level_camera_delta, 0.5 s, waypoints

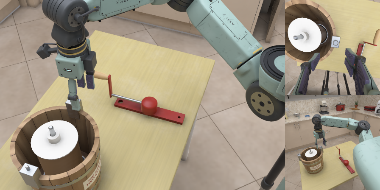R -154 608 546, -2 100 -1, 20 1 98, 66. Base. Camera 887, 0 75 66, 100 0 0

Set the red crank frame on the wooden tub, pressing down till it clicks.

R601608633501511499500 B500500500
